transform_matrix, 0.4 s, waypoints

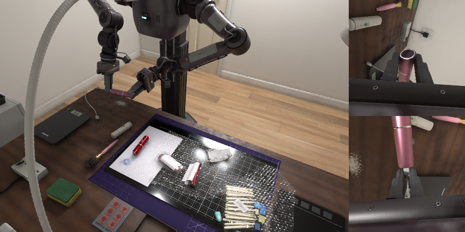R 546 40 178, 26 2 -96, 93 24 26, 9. L 519 143 165, 92 -23 -33, 37 14 92, 25. Camera 1142 709 716, -68 -38 -63, -50 87 1
right matrix: -0.237 0.935 0.265 0.546 0.970 0.241 0.019 0.040 -0.046 0.262 -0.964 0.178; gripper: 0.009
left matrix: 0.160 0.368 0.916 0.519 0.964 0.141 -0.225 0.143 -0.212 0.919 -0.332 0.165; gripper: 0.025

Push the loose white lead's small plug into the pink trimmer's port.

right matrix: -0.258 0.931 0.258 0.545 0.966 0.254 0.048 0.051 -0.020 0.261 -0.965 0.178; gripper: 0.000
left matrix: 0.179 0.371 0.911 0.519 0.960 0.138 -0.244 0.138 -0.216 0.918 -0.332 0.166; gripper: 0.000
